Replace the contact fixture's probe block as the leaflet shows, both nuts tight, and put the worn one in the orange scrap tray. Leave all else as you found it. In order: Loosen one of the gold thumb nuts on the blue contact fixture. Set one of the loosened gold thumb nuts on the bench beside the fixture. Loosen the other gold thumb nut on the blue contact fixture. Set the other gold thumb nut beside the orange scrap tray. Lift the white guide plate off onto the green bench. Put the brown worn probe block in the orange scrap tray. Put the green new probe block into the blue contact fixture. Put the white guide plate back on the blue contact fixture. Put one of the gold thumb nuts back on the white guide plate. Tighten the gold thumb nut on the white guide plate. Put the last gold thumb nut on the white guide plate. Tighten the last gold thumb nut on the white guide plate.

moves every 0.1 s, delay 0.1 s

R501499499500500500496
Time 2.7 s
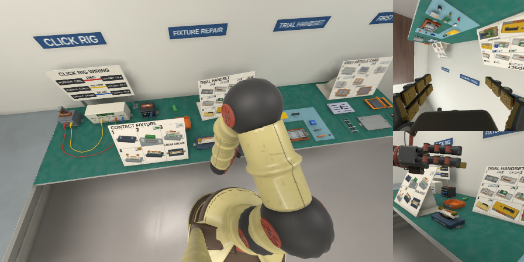C560 R572666348567509574426513566132e528555293

R499500498500504501500
R495502497500509503487
R487506496499517506500
R480511493499525510479
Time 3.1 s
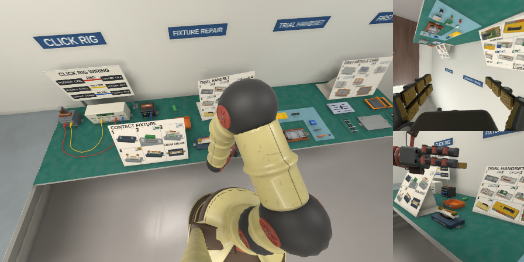C560 R570667348573511568431511572131e525555292

R475513493499529513500
R475515493499530515480
R477515495500530517500
R478515496501530519489
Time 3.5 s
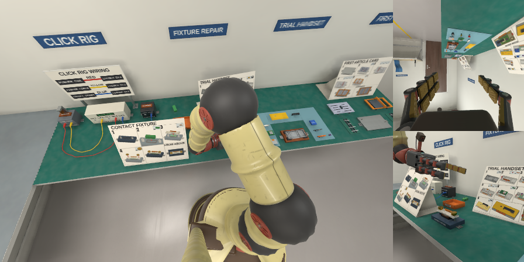C560 R561673345590526533465503593102e517555293

R478515497503528520500
R479514499504527521486
R480513500505527521500
R482513502507526521486
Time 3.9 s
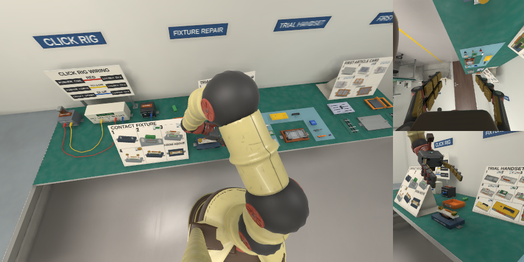C560 R551680344586551499505494600088e518554296

R483514504508525521500
R484513506510525522487
R485512507511525522500
R486512508512524522487
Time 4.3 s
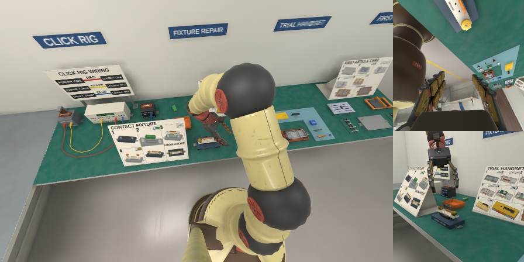C560 R543686346562575479542490590070e525552299

R487512509514523522500
R488511511516523521487
R490511513516523520500
R491511514517523520490
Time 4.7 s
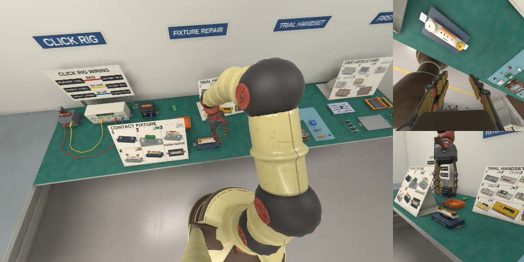C560 R537692351530593481572491569054e534548296

R492511514516522518500
R494511513515519515496
R497511511511513511500
R499511506506507506500
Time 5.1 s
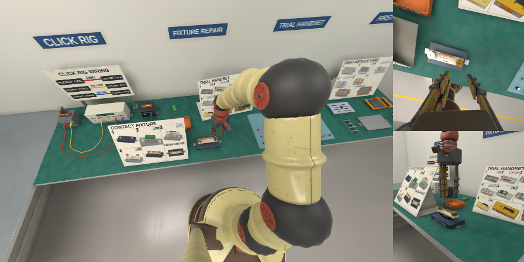C560 R533697357504600497590498544046e541546293

R500508503
R500505500501501501500
R501502499
hold
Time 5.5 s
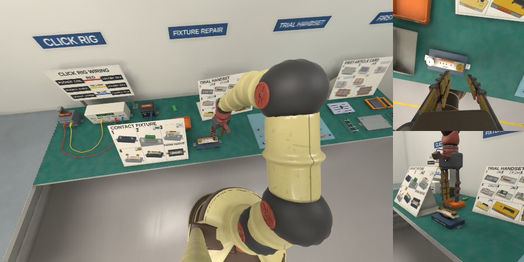C560 R533701359500600500592500540046e543548294

hold
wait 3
R501498498
R501497497
hold
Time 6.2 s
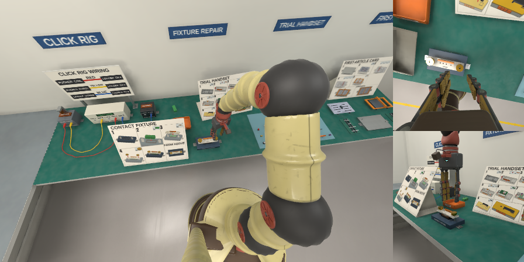C560 R533701359500600500592500540046e543548295

hold
hold
hold
hold
hold
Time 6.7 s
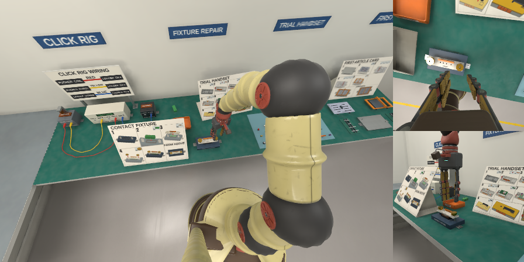C560 R533700358500600500592500540046e543548294

R501498499
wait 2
R501499500500503500500
R501499500500507500500
R501498501500512500500
R501498502500516500500
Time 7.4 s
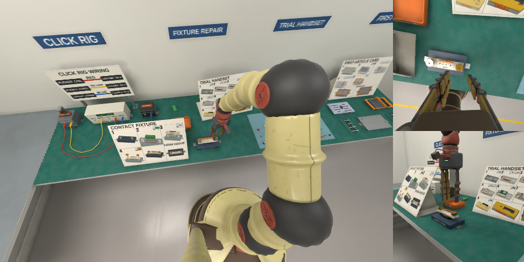C560 R533701359500600500594500534046e543548295

R501498502500518500500
R500499501500519500500
R500499501501519500500
R501499501500519500500
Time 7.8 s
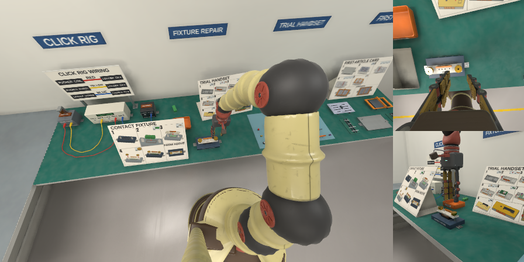C560 R533701360500600500600500508046e543548295

R501498501500519500500
R501499502500519500500
R501499502500519500500
R501499501500519500500
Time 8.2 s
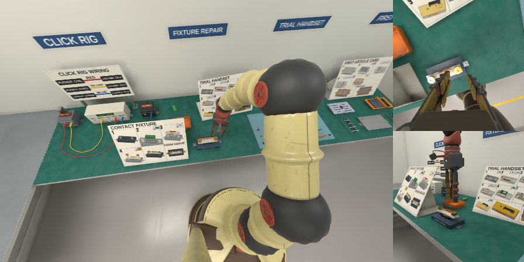C560 R533701361500600500598500480046e543548296

R500498501500519500500
R500499500500518500500
R501499500501518500500
R501501500501517500503
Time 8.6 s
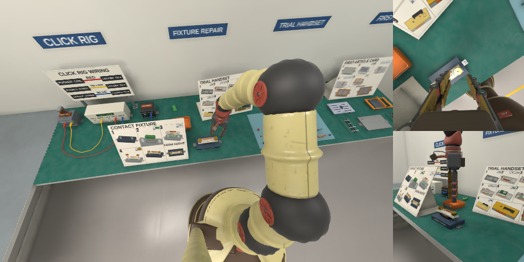C560 R533701362500600500589500454046e543549297

R501509500500512500500
R501518500500506500505
R501525499
R501526500500500500504
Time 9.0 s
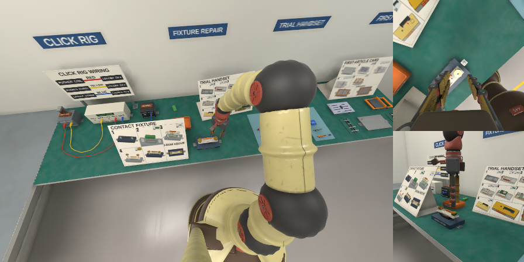C560 R533707363500600500581500441050e542551300

R500523499
R500516499
R501508498
R501503498
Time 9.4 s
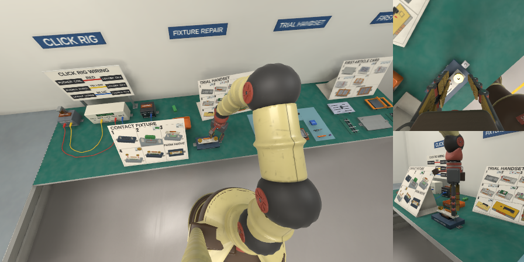C560 R533716362500600500581500441052e542557305

R501501498
hold
hold
R501499499
R501497499
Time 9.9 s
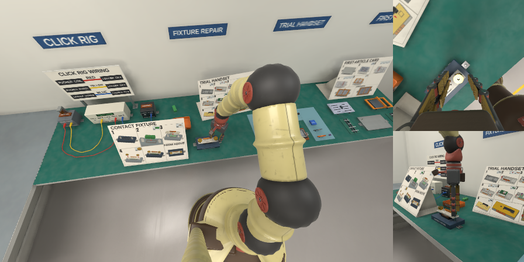C560 R533716363500600500581501441052e541558306

hold
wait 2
R501498498500500500466
hold
hold
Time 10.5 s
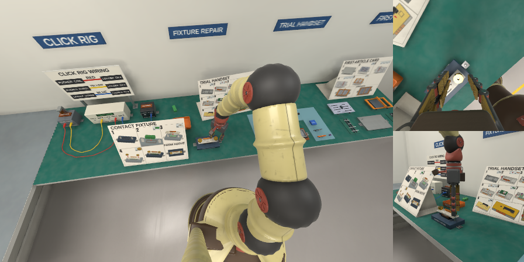C560 R533716362500600500581500441052e542558306

hold
hold
hold
hold
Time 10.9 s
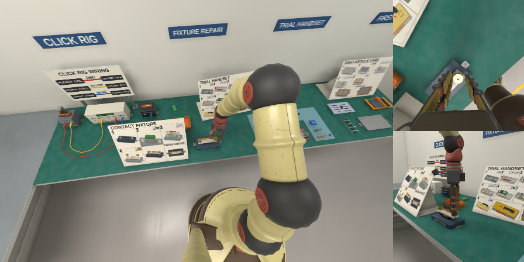C560 R533716362500600500581500441032e542558306

hold
hold
hold
hold
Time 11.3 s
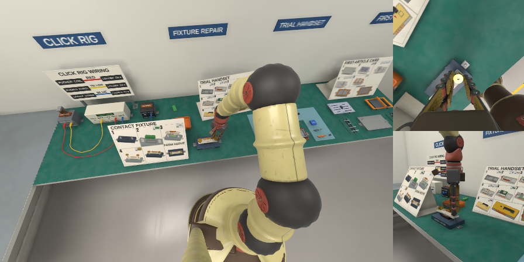C560 R533716362500600500581500441026e542558306

hold
R501498499501478500500
R501498499501456500500
R501498499500445500500
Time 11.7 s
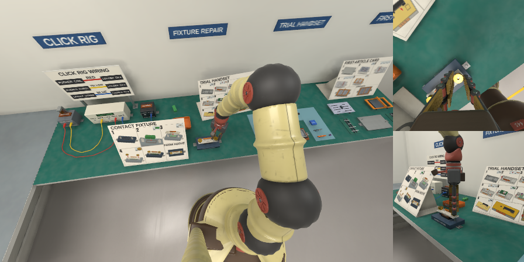C560 R533716362500600500587500450025e542557306

R501498499500445500500
R501498499500445500500
R501498499500445501500
R501498499500445500500
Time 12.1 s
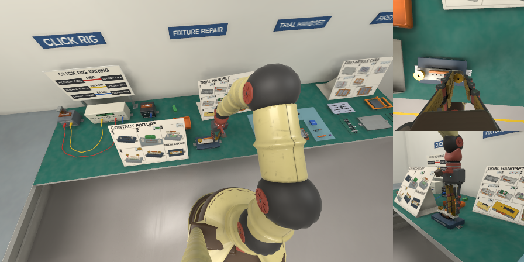C560 R533716362500600501596500527025e542557305

R501498499500445500500
R501498499500445500500
R501498499500445500500
R501498499500445500500
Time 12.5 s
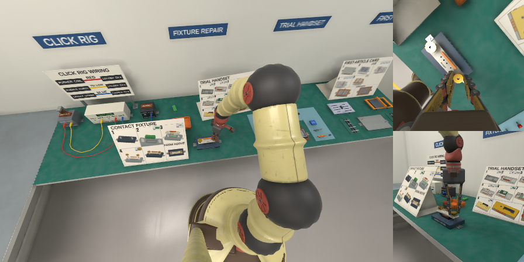C560 R533716362500600500548500588025e542558306

R501498499500445500500
R501498499500445500500
R502498499500445500500
R502498499500445500500
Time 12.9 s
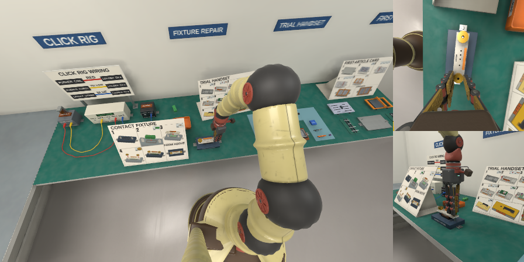C560 R533716362500600500461500592025e542558306

R502498499500445500500
R501498499501445500500
R501498499501447500511
R501498499500461500500
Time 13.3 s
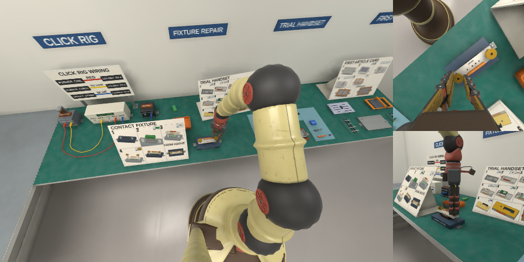C560 R533716362500600500407500537025e542558305

R501498499500478500500
R501498500500491500500
R501498500501497500500
R501499499
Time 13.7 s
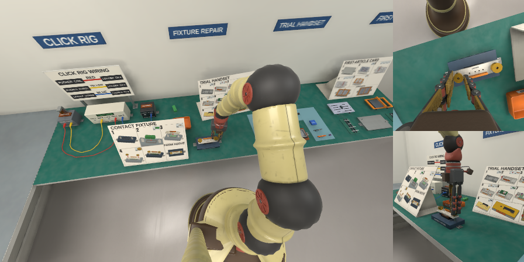C560 R533716362500600500400500508031e541558305

hold
hold
hold
R501498499500523500500
R501498499500546500500
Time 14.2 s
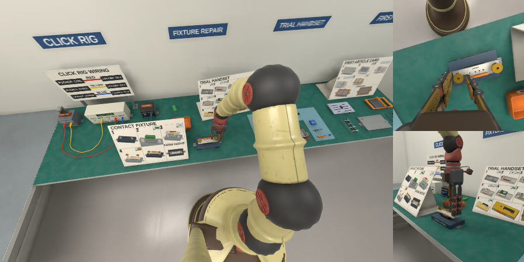C560 R533716362500600500400500508036e541558305

R501498499500557500500
R501498499500557500500
R501498499500557500500
R501499499500557500500
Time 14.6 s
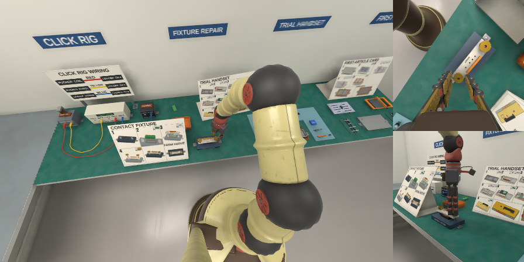C560 R533716362500600500431500572036e541558305

R501499499500557500500
R501498499500557500500
R501498499500557500500
R501498499500557499500
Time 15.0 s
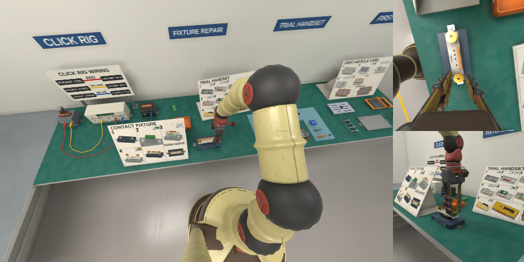C560 R533716362500600500507500600036e542558305

R501499499500557499500
R501498499500558500500
R501498499500558500500
R501498499500557500500
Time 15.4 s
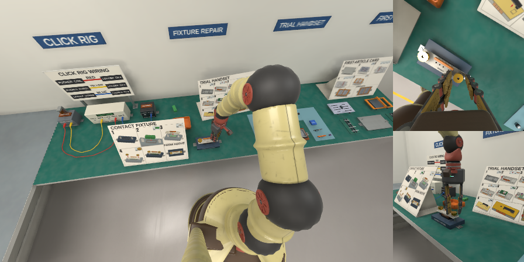C560 R533716362500600500579500562036e542558305

R501499499500557500500
R501499498500557500500
R501498498500557500500
R500498498500557500500
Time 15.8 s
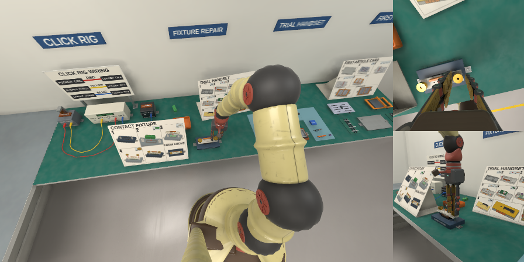C560 R533716362500600500600500494036e542558305

R500498499500557500500
R500498499500557500500
R501498499500557500500
R501499498500557500500
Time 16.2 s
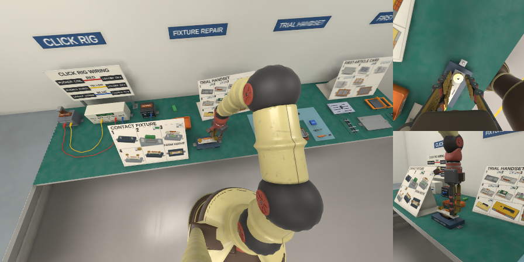C560 R533716362500600500563500422036e542558305

R501499498500557500500
R500498499500557500500
R500498499500557499500
R500498499500557499482
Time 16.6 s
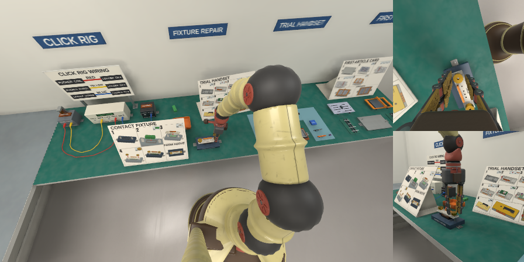C560 R533716362500600500475500403036e542558305

R500499499500557500500
R501498499500554500500
R501498499500535500500
hold
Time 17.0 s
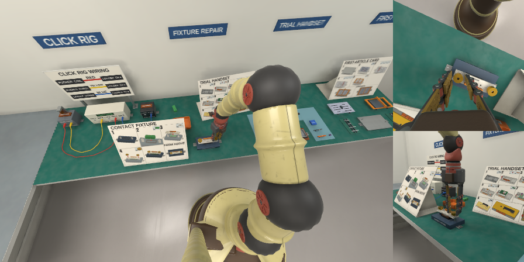C560 R533716362500600500412500452032e542558305

hold
hold
hold
hold
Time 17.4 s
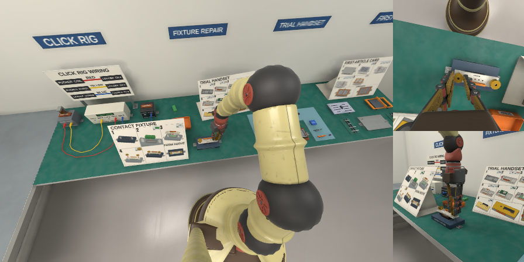C560 R533716362500600500407500462025e541558305

R501498498500478500500
R501498498500455500500
R501498498500444500500
R501498498500443500500
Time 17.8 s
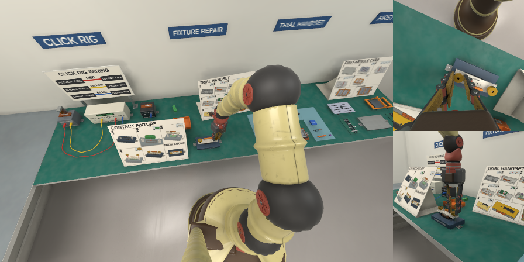C560 R533716362500600500423500436025e541558305

R501498498500444501500
R501498498500444501500
R502498499500444501500
R502498499500444500500
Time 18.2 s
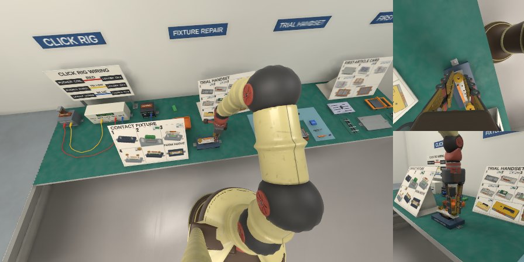C560 R533716362500600500484500401025e542558305

R502498499500444500500
R502498499500443500500
R502498499500443500500
R501498499500444501500
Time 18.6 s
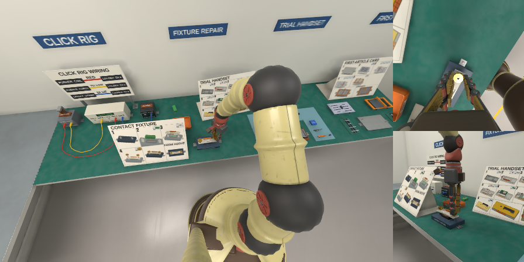C560 R533716362500600500569500428025e542558305

R501498499500444501500
R501498499501444501500
R501499499501444501500
R501499500500444500500
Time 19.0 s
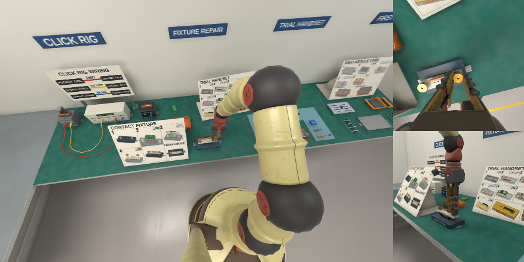C560 R533716362500600500600500501025e542558305

R501499500500443500500
R501499500500443500500
R501499500500444501500
R501498499500444501500
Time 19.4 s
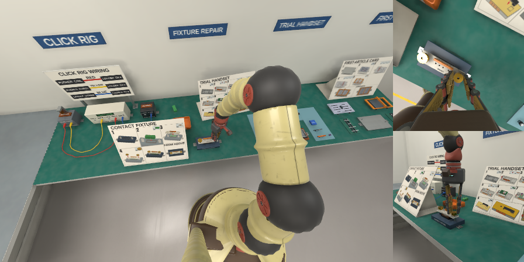C560 R533716362500600500568500574025e542558305

R500499499500444500500
R500499499501444500500
R500499499501444500500
R500498499500444501500
